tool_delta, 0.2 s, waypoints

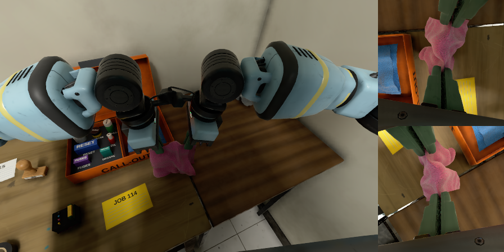R -1 363 259, -27 96 1, -10 -4 99, 3. L -78 366 247, 17 98 6, 10 4 -99, 3. Base. Head -6 49. Camera 1309, 0 75 66, 100 0 0

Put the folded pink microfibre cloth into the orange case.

R521508507501499487501 L478501498504499489501 B500500500
